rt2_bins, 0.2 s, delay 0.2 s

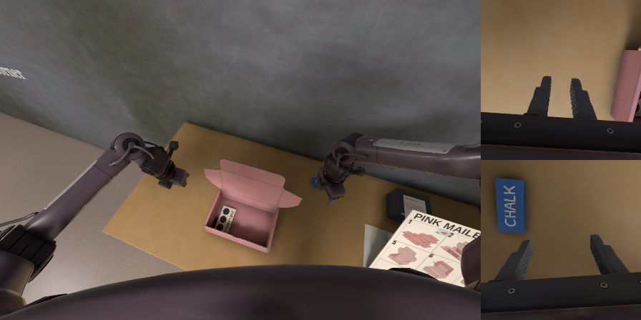R 438 -362 91, 2 -17 -99, -99 -11 0, 74. L 495 199 141, 19 -7 -98, -38 -92 0, 24. Base. Camera 129 -5 803, 57 -4 -82, -7 -100 0

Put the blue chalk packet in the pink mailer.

0 157 115 124 128 128 113 83 128 128 128 128 128 128 198 128 128 128
